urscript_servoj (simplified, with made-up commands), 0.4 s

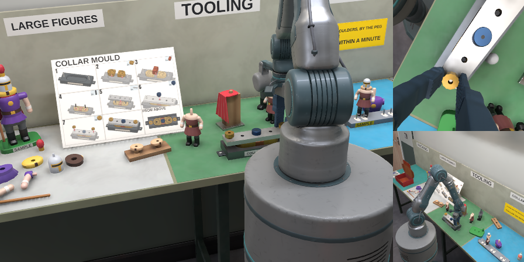R joints 26 28 133 2 20 56, 381 -166 70, 0 1 -100, 100 9 0, 28. Torso joints 193. Base. Camera -647 600 691, 81 -37 -45, -44 -90 -5
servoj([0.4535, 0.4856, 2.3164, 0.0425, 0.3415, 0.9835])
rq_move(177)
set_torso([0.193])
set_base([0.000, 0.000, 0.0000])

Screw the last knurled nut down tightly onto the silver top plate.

servoj([0.4798, 0.4874, 2.3139, 0.0130, 0.3399, 1.9355])
rq_move(254)
